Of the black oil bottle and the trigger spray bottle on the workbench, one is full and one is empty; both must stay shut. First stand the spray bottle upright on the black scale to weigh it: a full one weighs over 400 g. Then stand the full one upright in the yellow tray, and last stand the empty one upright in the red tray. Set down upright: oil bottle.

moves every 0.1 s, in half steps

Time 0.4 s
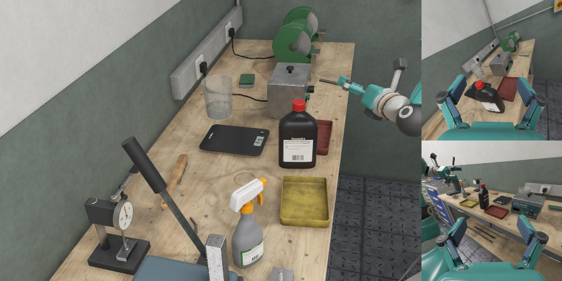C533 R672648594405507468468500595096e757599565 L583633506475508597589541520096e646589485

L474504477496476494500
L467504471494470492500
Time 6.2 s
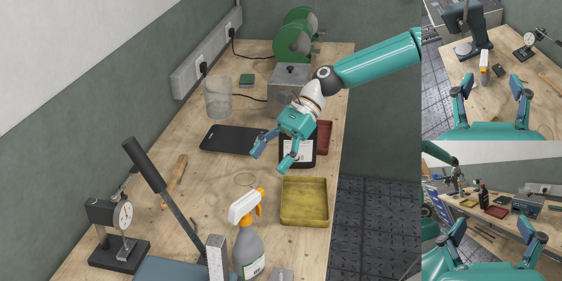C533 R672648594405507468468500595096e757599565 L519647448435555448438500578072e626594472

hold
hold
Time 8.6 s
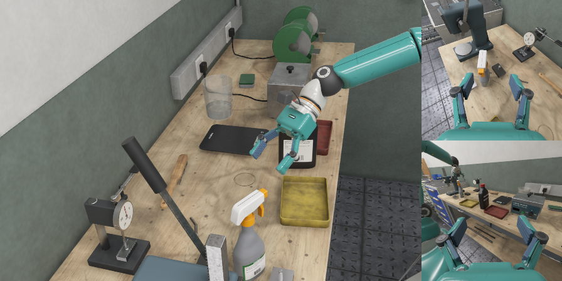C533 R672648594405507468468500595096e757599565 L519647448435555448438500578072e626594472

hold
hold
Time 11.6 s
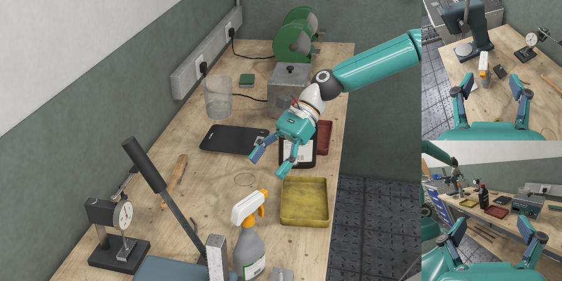C533 R672648594405507468468500595096e757599565 L518649443435555448438500578072e625594472

L475528441499498502500
L471532440
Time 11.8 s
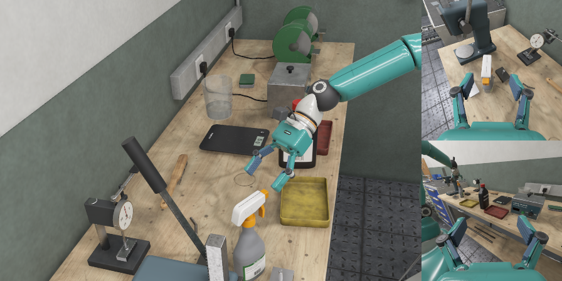C533 R672648594405507468468500595096e757599565 L514652437435555447437500578072e621596471

L467532447
L467528460
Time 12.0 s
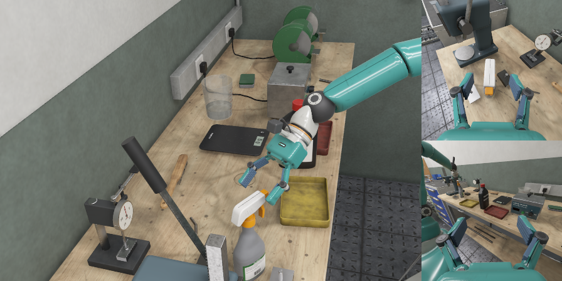C533 R672648594405507468468500595096e757599565 L511656431435555447437500578072e616598471

L471524472
L479516481
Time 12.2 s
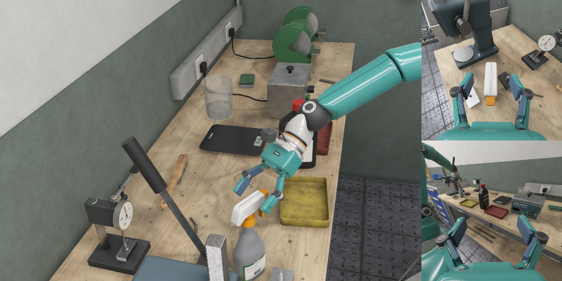C533 R672648594405507468468500595096e757599565 L508659429435555447437500578072e613600470

L485508487
L494502494
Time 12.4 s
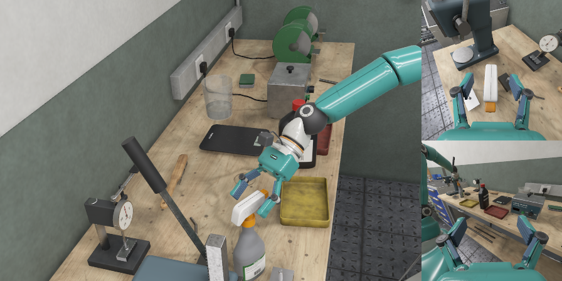C533 R672648594405507468468500595096e757599565 L506660428435555447437500578072e611601469

hold
L500498500
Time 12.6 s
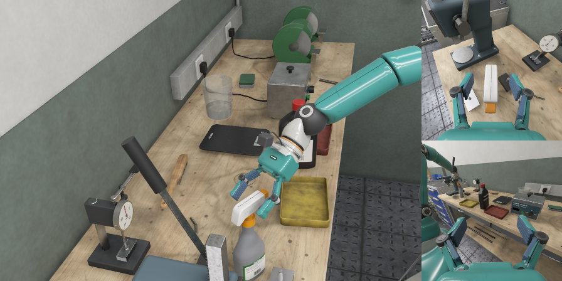C533 R672648594405507468468500595096e757599565 L506660428435555447437500578072e610602469

L500498500500500500460
L500498500500500500460
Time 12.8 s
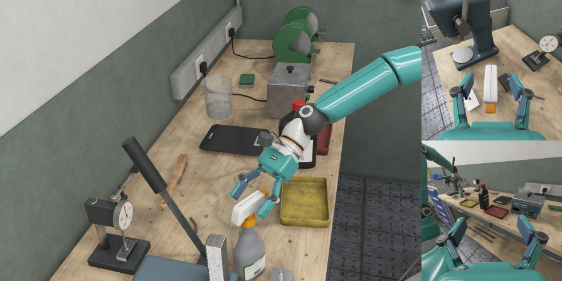C533 R672648594405507468468500595096e757599565 L506660428435555447437500578072e610602469

L500498500500500500460
hold
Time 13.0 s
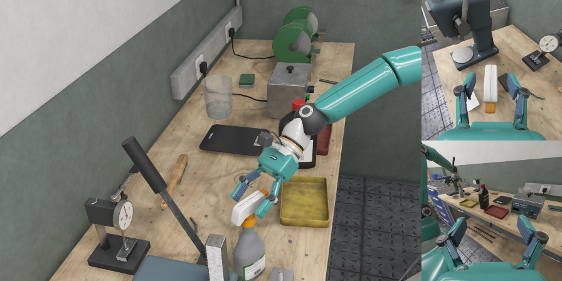C533 R672648594405507468468500595096e757599565 L506660428435555447437500578058e610602469

L500498500500500500460
L500498500500500500467
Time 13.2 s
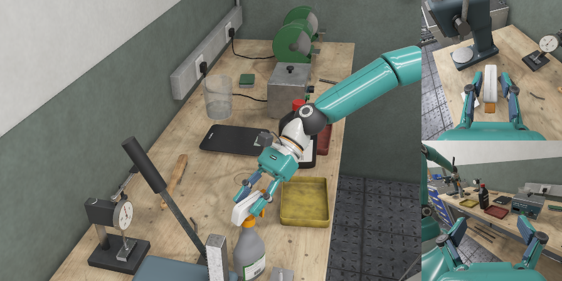C533 R672648594405507468468500595096e757599565 L506660428435555447437500578031e610602469

hold
hold
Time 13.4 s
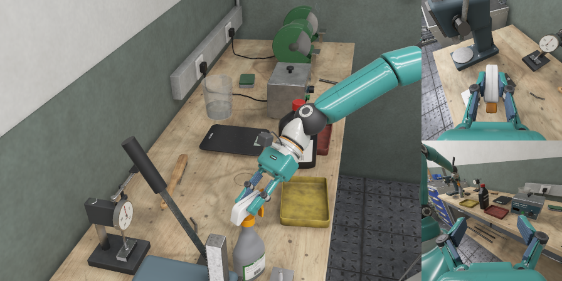C533 R672648594405507468468500595096e757599565 L506660428435555447437500578024e610602469

hold
L501498498500500500493
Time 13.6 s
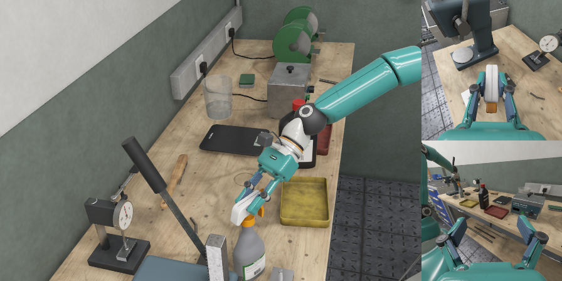C533 R672648594405507468468500595096e757599565 L506660428435555447437500578024e610602469

L501498498500500500504
hold
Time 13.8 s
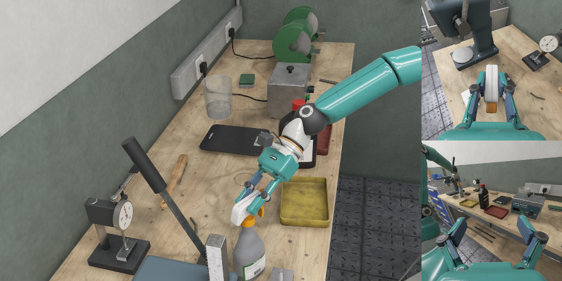C533 R672648594405507468468500595096e757599565 L506660428435555447437500578024e610602469

L500498500
hold
